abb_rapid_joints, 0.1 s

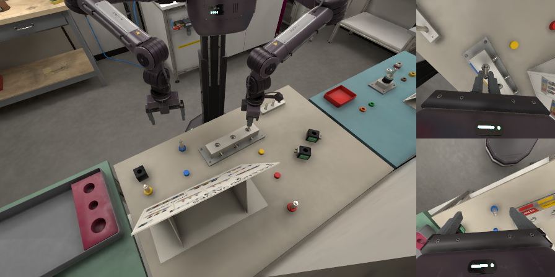R joints 112 57 -128 109 -68 5 139, 443 -292 1003, 0 0 -100, 0 100 0, 110. L joints 92 15 -111 86 -70 2 52, 483 41 953, 0 0 -100, 95 -33 0, 11. Torso joints 834. Base. Camera 1006 -223 1620, -58 9 -81, 18 98 -2
T_ROB_R: MoveAbsJ [112.5,57.1,-127.9,109.4,-68.4,5.1,139.4], vmax, fine, tool0;
T_ROB_R: g_MoveTo 110.0;
T_ROB_L: MoveAbsJ [91.5,15.4,-110.6,86.3,-69.9,2.4,52.1], vmax, fine, tool0;
T_ROB_L: g_MoveTo 10.5;
Set_torso [834.3];
Set_base [0.0,0.0,0.0];

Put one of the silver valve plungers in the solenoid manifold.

T_ROB_L: MoveAbsJ [90.4,15.1,-111.1,85.5,-69.0,1.7,51.7], vmax, fine, tool0;
T_ROB_L: g_MoveTo 0.0;
